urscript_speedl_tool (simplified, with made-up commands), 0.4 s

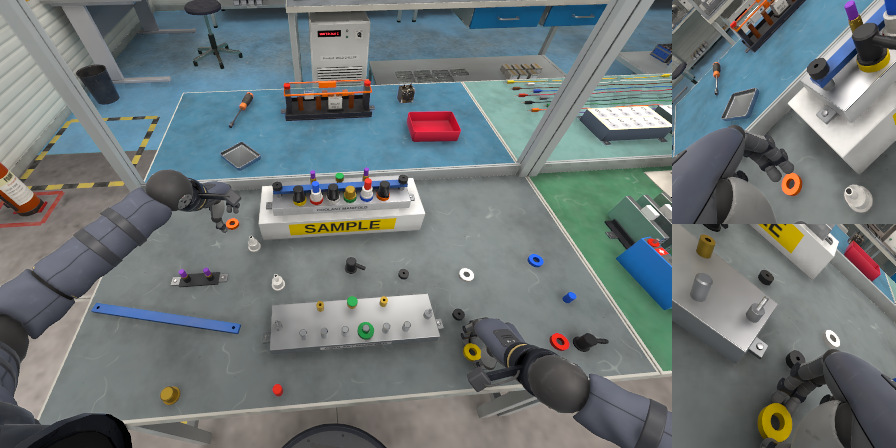R 292 680 203, 0 100 0, -8 0 100, 30, tips 15 23 125, 24 69 126, 6 67 126, -10 40 66, -22 39 59. L -264 582 488, 0 100 -1, -11 -1 -99, 46, tips 15 -16 124, 24 -77 126, 6 -77 125, -10 -40 66, -21 -39 60. Base. Camera 695, 0 78 63, 100 0 0

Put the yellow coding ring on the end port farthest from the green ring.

right: speedl(in_tool([0.032, 0.004, -0.070, 0.00, 0.00, -0.01]), a=5)
right: rq_move(217)
right: set_thumb([0.002, 0.012, -0.004])
right: set_index([-0.001, -0.007, 0.000])
right: set_middle([0.000, -0.003, -0.002])
right: set_ring([0.000, 0.000, 0.000])
right: set_little([0.000, 0.000, 0.000])
left: speedl(in_tool([-0.074, -0.127, 0.120, 0.00, -0.01, -0.02]), a=5)
left: rq_move(133)
left: set_thumb([0.000, 0.000, 0.000])
left: set_index([0.000, 0.000, 0.000])
left: set_middle([0.000, 0.000, 0.000])
left: set_ring([0.000, 0.000, 0.000])
left: set_little([0.000, 0.000, 0.000])
set_base([0.000, 0.000, 0.000])
